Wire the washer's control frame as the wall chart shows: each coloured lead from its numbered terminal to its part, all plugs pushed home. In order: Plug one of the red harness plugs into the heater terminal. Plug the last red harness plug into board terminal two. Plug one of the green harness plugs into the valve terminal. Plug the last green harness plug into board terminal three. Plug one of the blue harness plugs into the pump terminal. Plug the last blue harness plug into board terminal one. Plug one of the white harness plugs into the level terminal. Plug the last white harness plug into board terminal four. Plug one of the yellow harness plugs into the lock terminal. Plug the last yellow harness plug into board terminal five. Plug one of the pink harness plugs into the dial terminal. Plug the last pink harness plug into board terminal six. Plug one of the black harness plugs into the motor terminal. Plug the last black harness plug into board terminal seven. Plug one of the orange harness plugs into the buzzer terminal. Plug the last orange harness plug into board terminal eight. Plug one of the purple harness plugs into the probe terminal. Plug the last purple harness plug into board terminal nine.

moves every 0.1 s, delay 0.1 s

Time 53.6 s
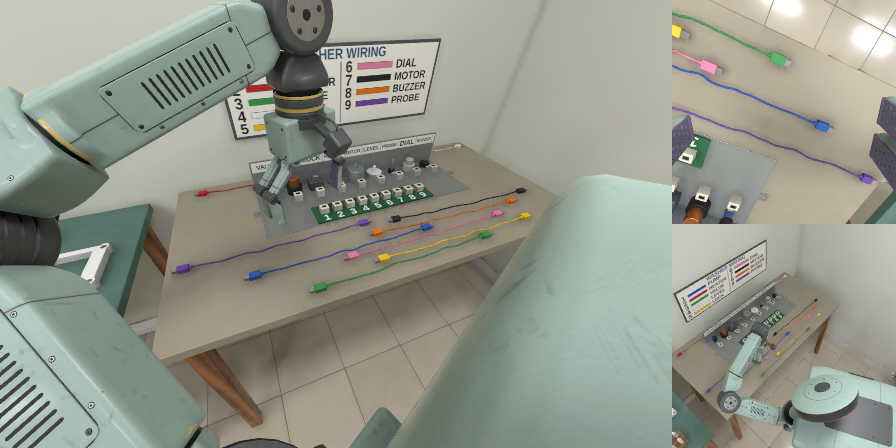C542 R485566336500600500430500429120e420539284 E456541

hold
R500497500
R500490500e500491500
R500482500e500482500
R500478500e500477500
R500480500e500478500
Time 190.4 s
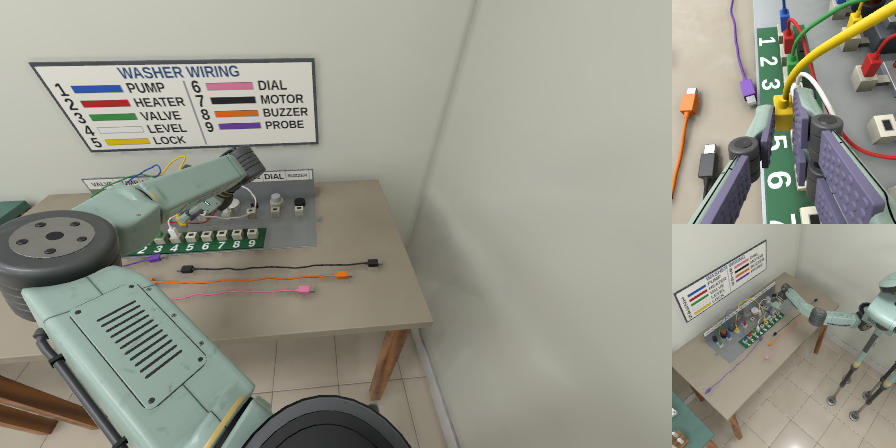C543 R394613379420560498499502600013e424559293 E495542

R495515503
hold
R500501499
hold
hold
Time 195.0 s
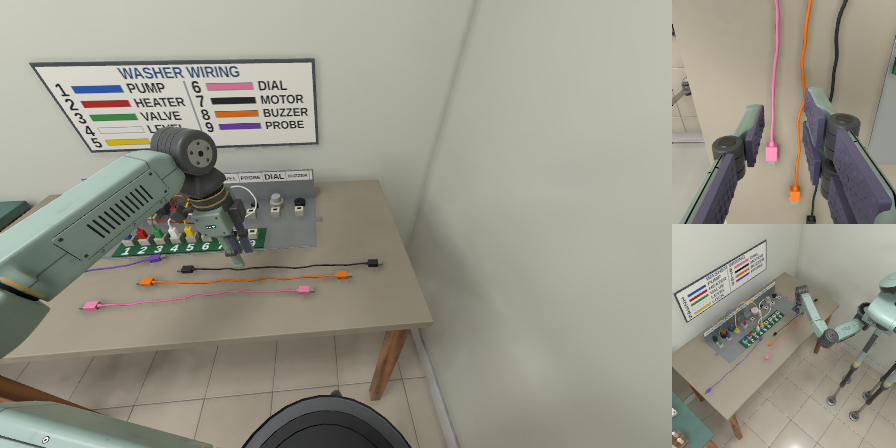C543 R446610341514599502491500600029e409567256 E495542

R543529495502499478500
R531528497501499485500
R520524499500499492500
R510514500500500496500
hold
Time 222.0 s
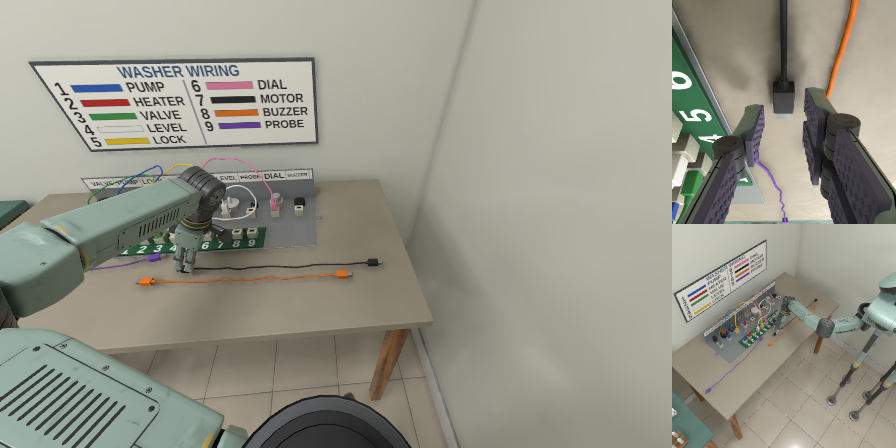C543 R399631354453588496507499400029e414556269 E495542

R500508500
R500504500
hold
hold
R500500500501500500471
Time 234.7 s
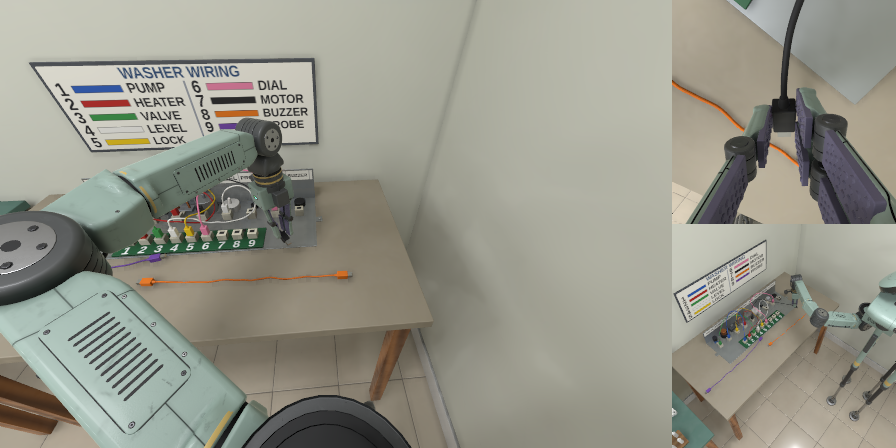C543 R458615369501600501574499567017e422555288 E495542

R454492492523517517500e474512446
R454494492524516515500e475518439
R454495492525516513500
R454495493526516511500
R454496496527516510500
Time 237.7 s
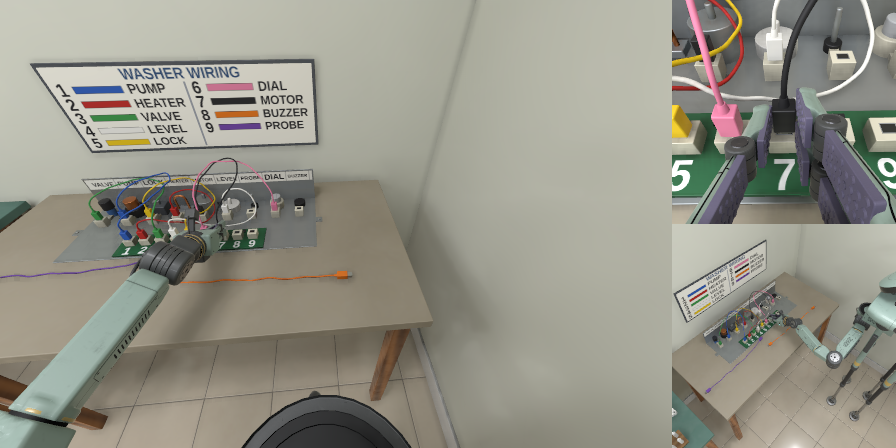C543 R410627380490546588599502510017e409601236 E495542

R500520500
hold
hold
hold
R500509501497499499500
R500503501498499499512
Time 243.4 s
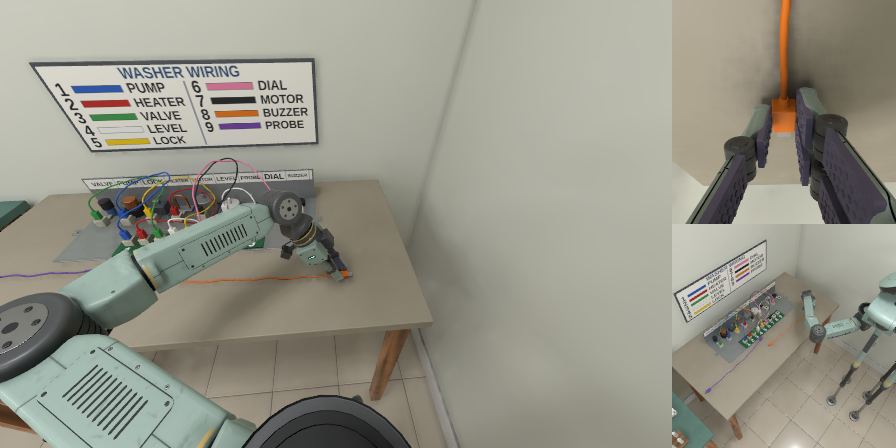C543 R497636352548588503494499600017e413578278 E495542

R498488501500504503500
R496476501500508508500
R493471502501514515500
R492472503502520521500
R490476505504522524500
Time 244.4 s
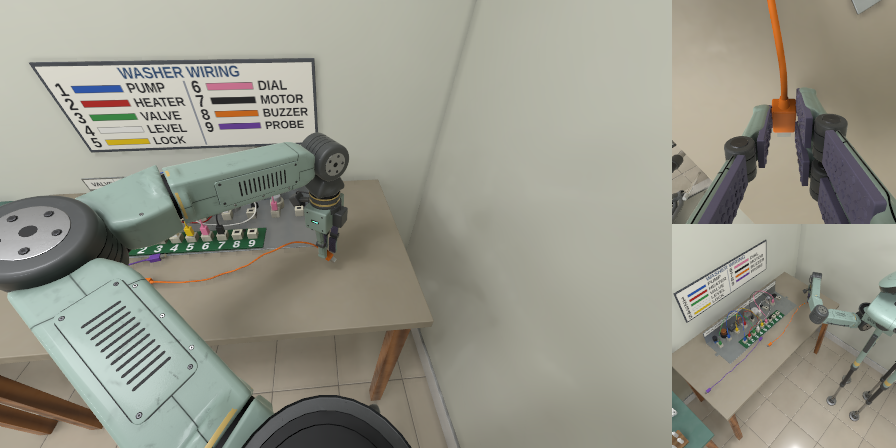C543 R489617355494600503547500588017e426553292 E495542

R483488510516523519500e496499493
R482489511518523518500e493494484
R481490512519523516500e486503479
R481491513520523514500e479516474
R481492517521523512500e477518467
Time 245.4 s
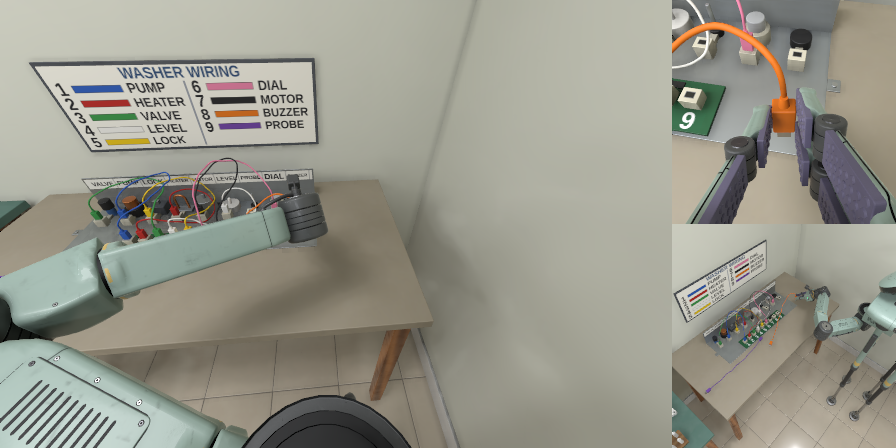C543 R470606375480559579597500524017e412564269 E495542

R492504561508507501500e505519525
R494512560505504500500e508519531
R495522550503503500500e509522529
R497531539e507527523
R498531523e505525515
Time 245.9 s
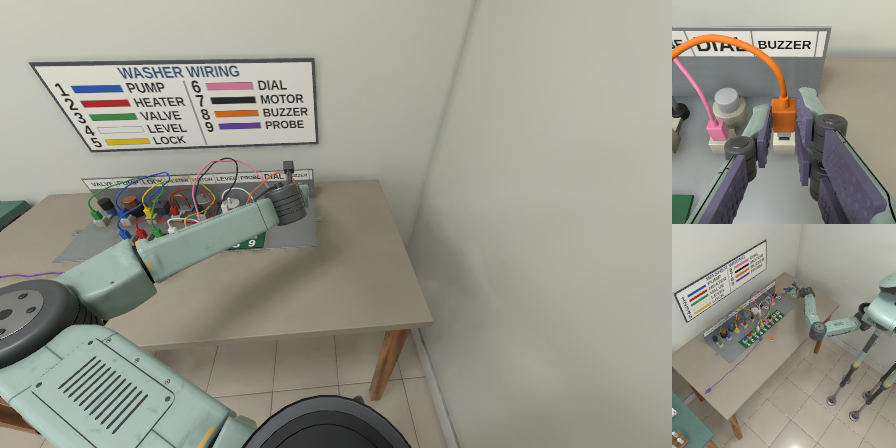C543 R465610404490547588599501511017e414574281 E495542

R499526512501500499500e503521508
R499516505e501511503
Re501503502
hold
hold
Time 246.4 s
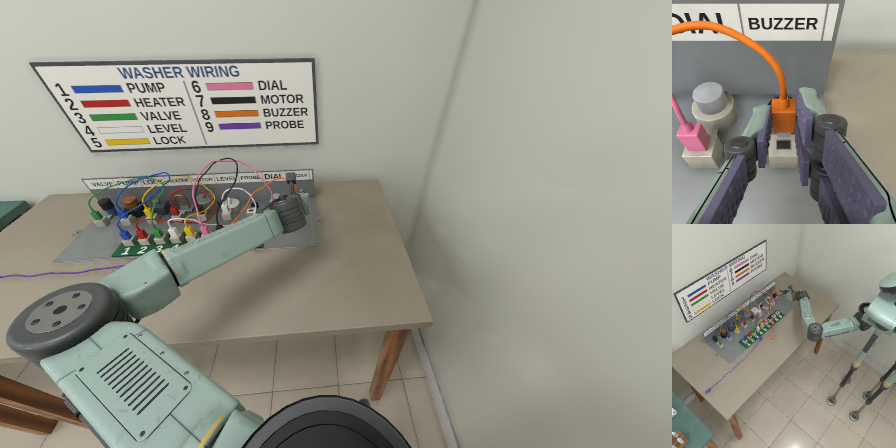C543 R464621411491545589599500510017e416583285 E495542

R500504498497500500500
R500507496495500500500
R500509499
R500509503
R500508504
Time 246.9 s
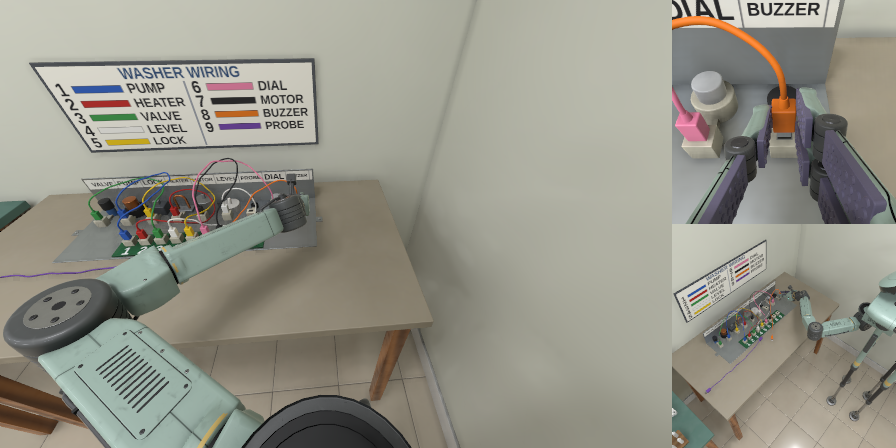C543 R464623410491549586599501510017e416582286 E495542

R500507503
R500507501
R500509500
R500511500499500500500
R500511500
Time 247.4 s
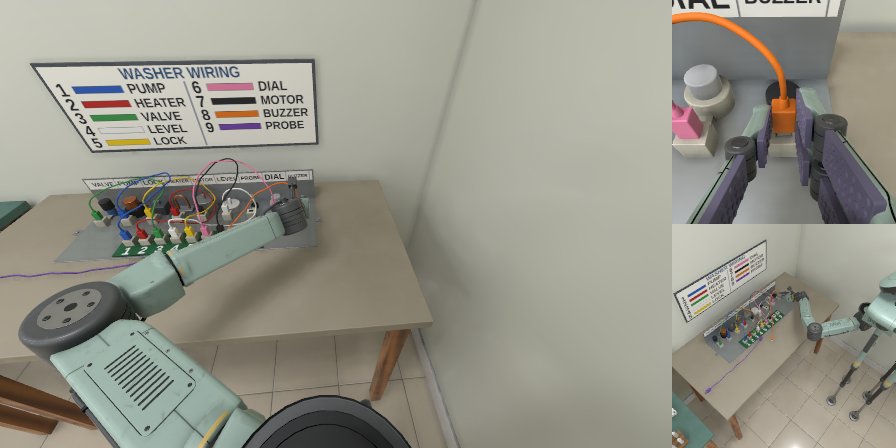C543 R464626412491549587599501510017e416585287 E495542

R500513500497500500500
R500515500
R500517500496500499500
R500516500496500499500
hold
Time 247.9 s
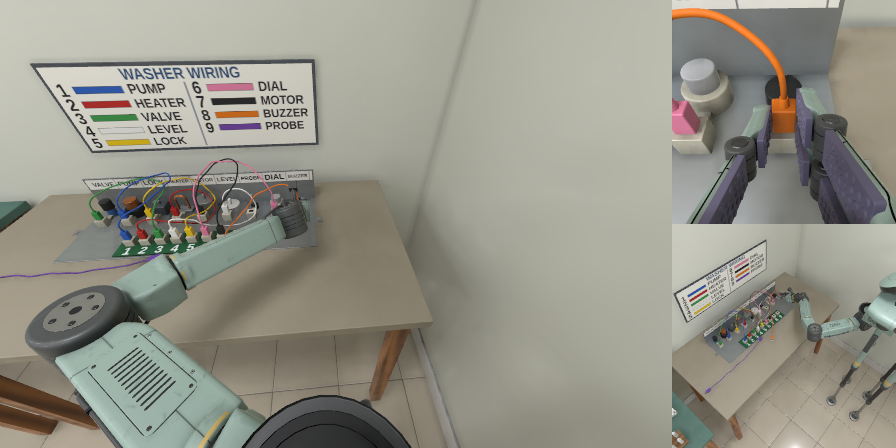C543 R464628412491548587599501510017e416587287 E495542

hold
hold
R500509501497500499500e500495504
R500503501498500499512
R500501501
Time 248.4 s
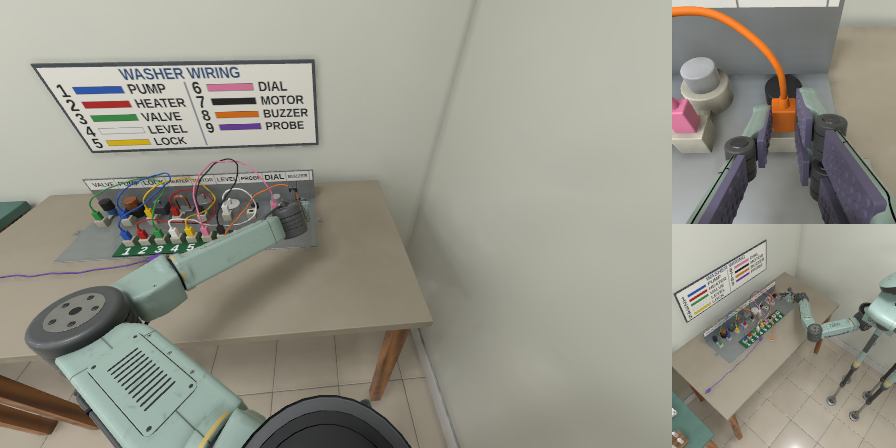C543 R464628412491549587599501510017e416586287 E495542

R500500501499500500500
hold
R500498498
R500490490
R501477480
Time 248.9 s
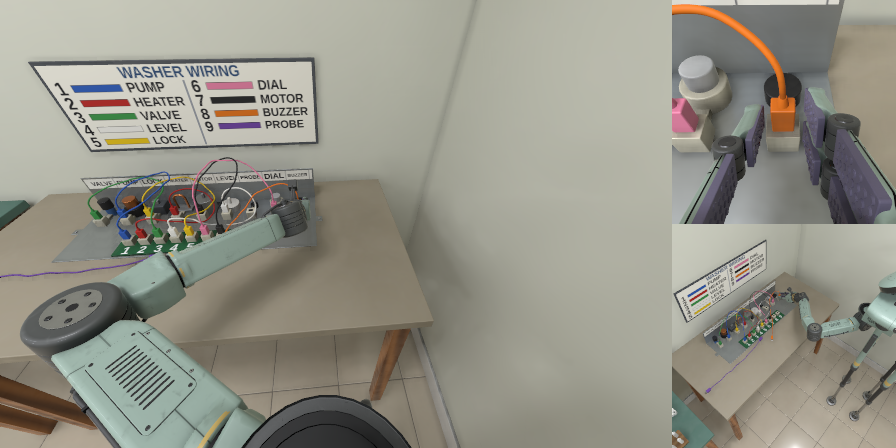C543 R464628411491550586599501510029e416585286 E495542

R502460475e494470484
R502449474e494460480
R503450464499500500500e493460472
R504462453497500500500e493468466
R505474443495500500500e493470459
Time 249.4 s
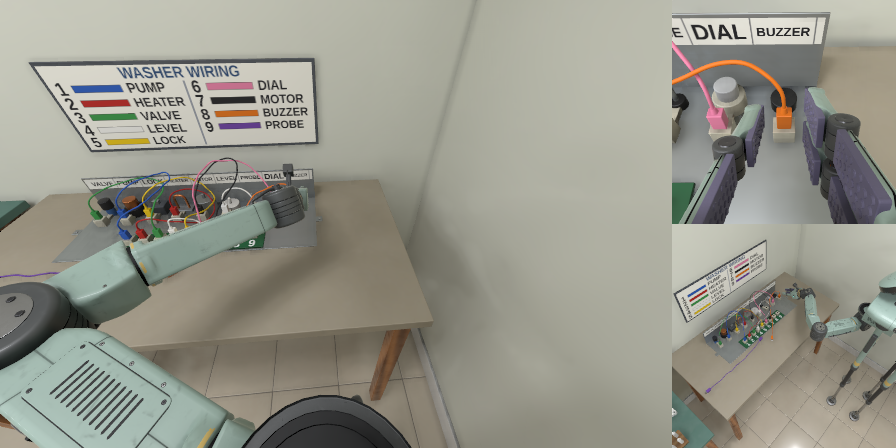C543 R465608397491550586599501510029e413570276 E495542

R504485438492500499500e495472455
R498493440485502499500e499467451
R489499445479506500500
R477505453475510500500
R465508462474514500500e502493465
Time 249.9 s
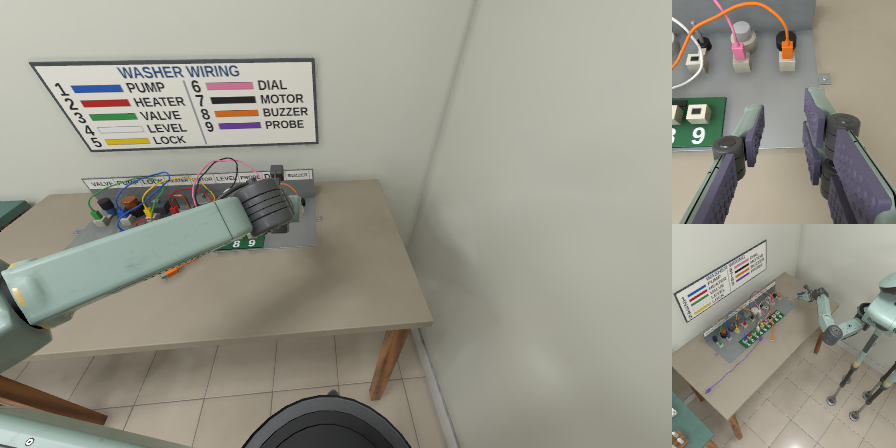C543 R466600366494567574600502506029e412554251 E495542

R458509470474516501500e498505479
R454510475474518503500
R453511483474518505500
R451510491474518506500
R449510500475518508500
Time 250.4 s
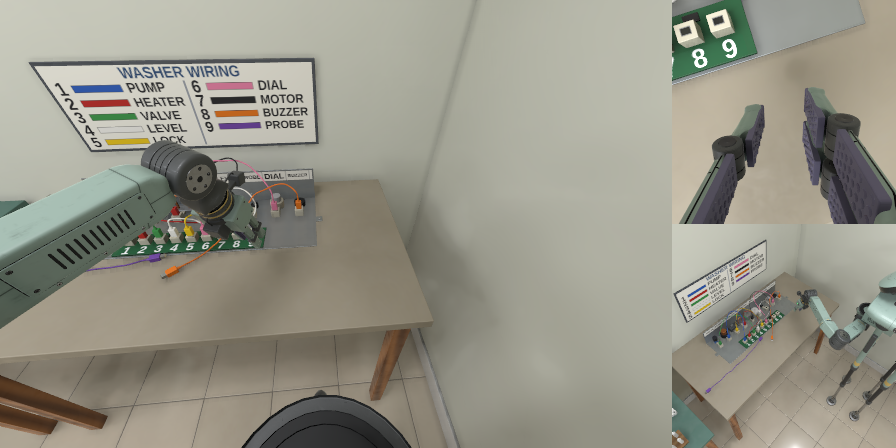C543 R444605350507593536597502477029e412553243 E495542

R449510508476517510500
R448509515477517512500
R448509520478517513500
R448512521479517515500
R448515520481516516500
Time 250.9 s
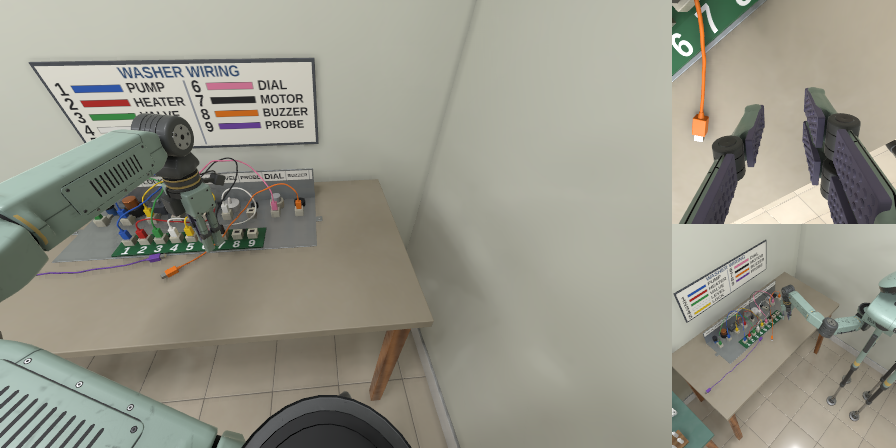C543 R417610354496600492585500447029e416551269 E495542

R454520514484514515500
R459524508487513514500
R471524502491509511500
R481522498495506507500
R491513498498503504500
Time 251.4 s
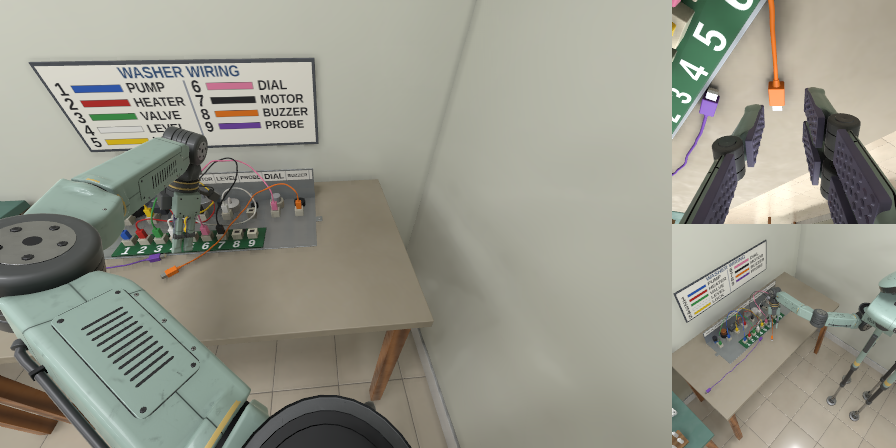C543 R395620359469590469570499429029e422557289 E495542

R497505499
hold
hold
R495505496500499500500
R490510492500498499500
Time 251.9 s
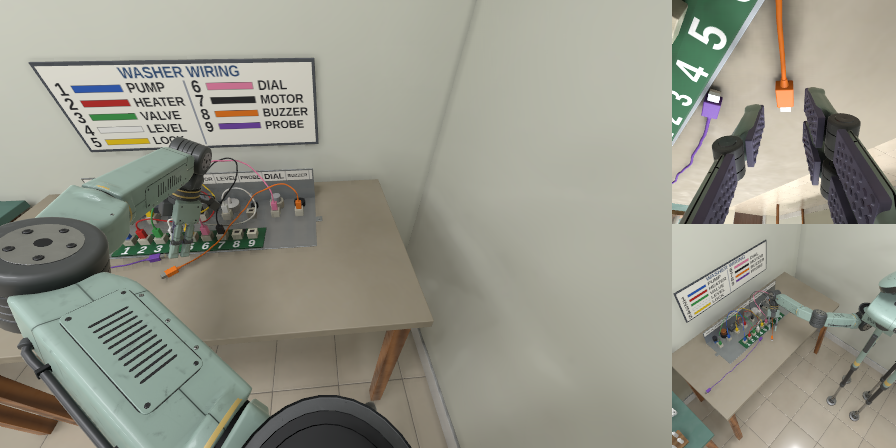C543 R393623359466588468568500427029e422558289 E495542

R489516490500497499500
R490518491
R494519494499499500500
R497518497
R499513500
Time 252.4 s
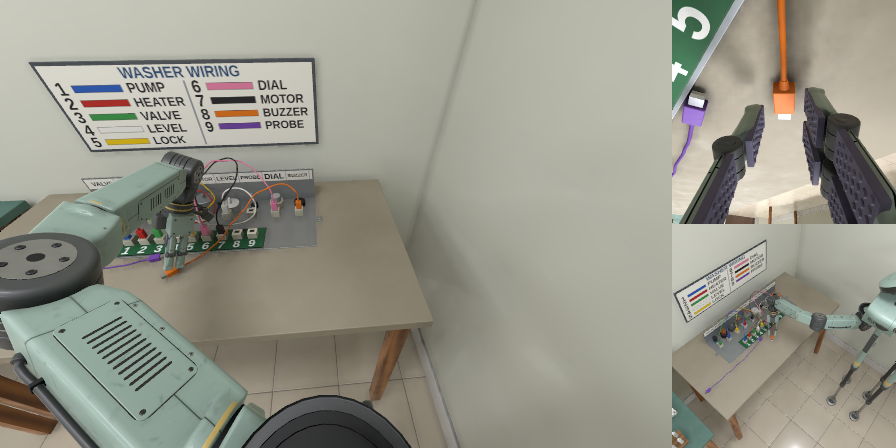C543 R388632355468588467571499429029e419562287 E495542

R500508500
R500504500
hold
hold
R500500500501500500471
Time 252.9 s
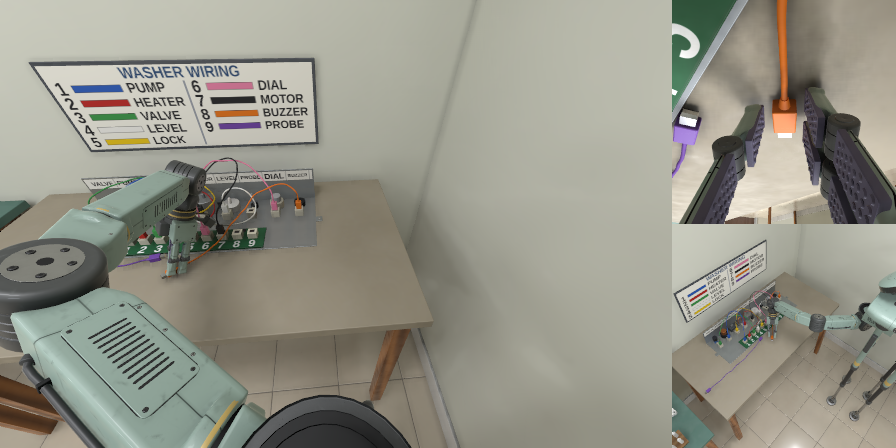C543 R388636354468588466571499429029e419564287 E495542

hold
hold
R500500500
hold
hold
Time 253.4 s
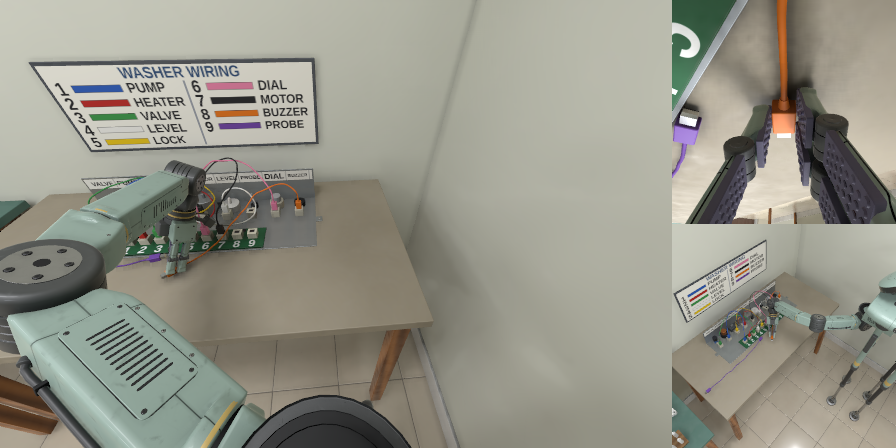C543 R388636354468589467571500429017e419564287 E495542

hold
hold
hold
hold
R502487500502497498500
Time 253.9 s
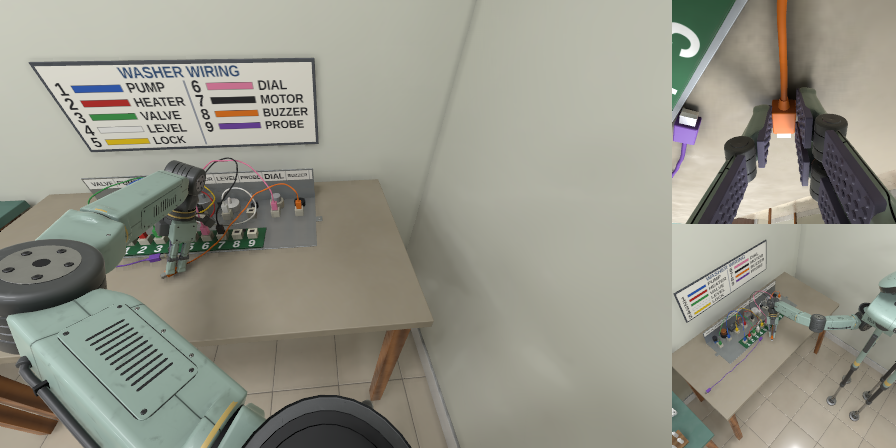C543 R388636354468589467571500429017e419564287 E495542

R505474501506495494500
R509467501513490488500
R513469501518486484500
R516472502522484482500
R518478504523484483500
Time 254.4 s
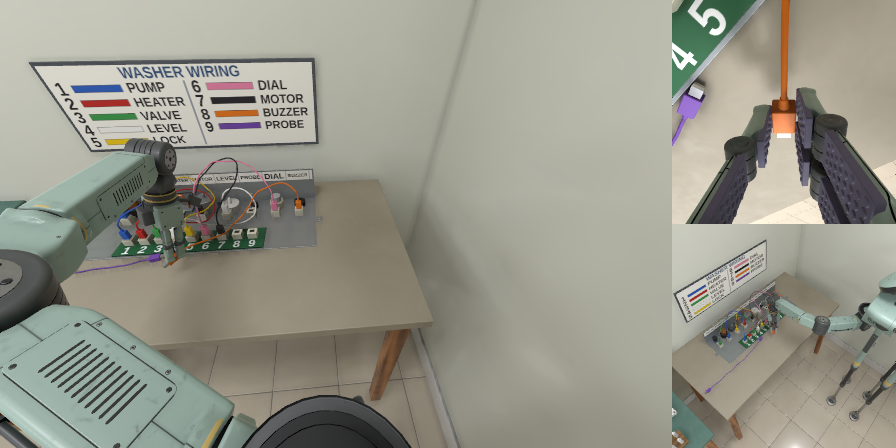C543 R392622355488598484582500442017e416559278 E495542

R520482504525484485500
R522485504526483486500
R524487504527483487500
R527490505528483489500
R528492505528484491500
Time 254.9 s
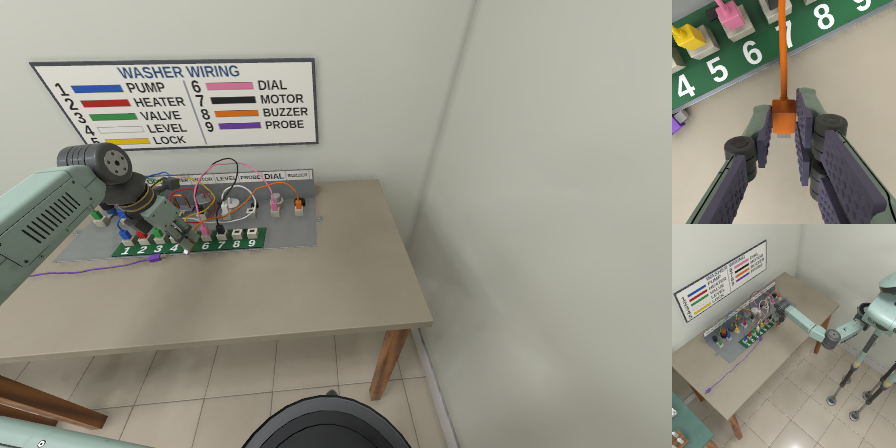C543 R404613358509595531595501470017e410563252 E495542

R529494505528484493500
R529495508529484494500e501527454
R528496512529484496500e502527465
R524497522527486498500
R520499531524488499500
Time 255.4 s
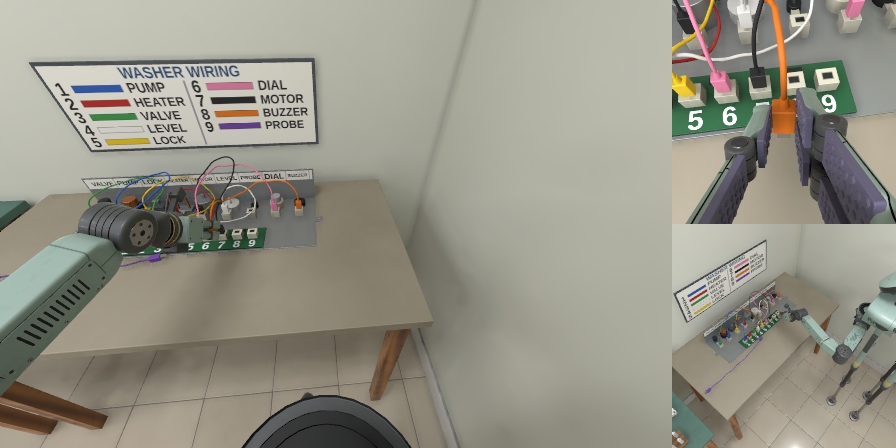C543 R418610363500565576600500500017e410574228 E495542

R511508537517492500500
R503518539510495500500
R499524530
R499525517
R499517506501500501500e501512504
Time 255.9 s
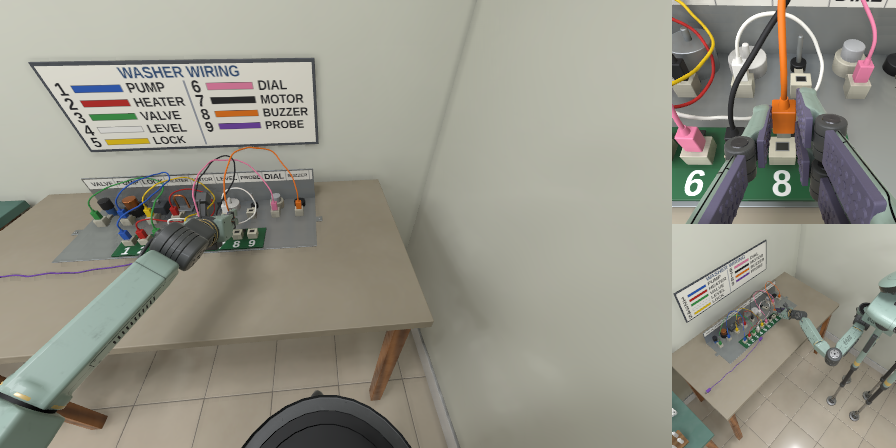C543 R421617380491548587599499511017e408592237 E495542

Re501506502
hold
hold
R500504498499500500500
R500508496
